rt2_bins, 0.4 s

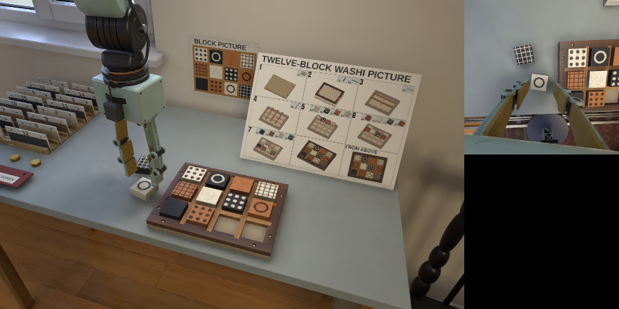R 744 53 76, -1 -1 -100, -17 -98 2, 67. Camera 193 -326 614, 77 22 -60, 30 -96 3

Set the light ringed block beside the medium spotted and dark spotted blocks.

0 130 132 122 128 128 125 158
